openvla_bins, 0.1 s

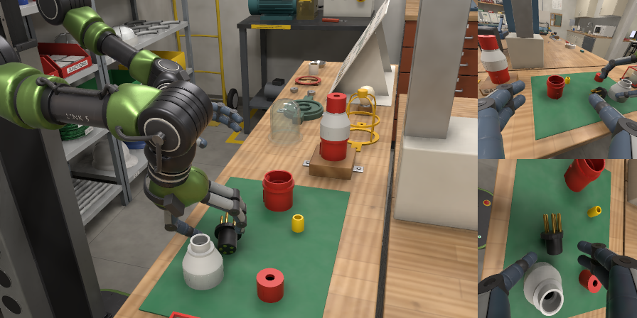R -36 111 721, 47 62 63, 88 -33 -33, 59, tips 0 -39 146, 12 38 146, -12 38 146. L -41 -55 900, 78 47 -42, -60 39 -69, 94, tips 0 56 146, 12 -55 147, -12 -55 147. Camera 492, -5 -88 -46

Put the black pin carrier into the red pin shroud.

129 130 130 129 125 130 109 128 132 128 128 124 128 128 124 128 128 128 128 128 128 128 190 128 128 128 128 128 128 128 128 128
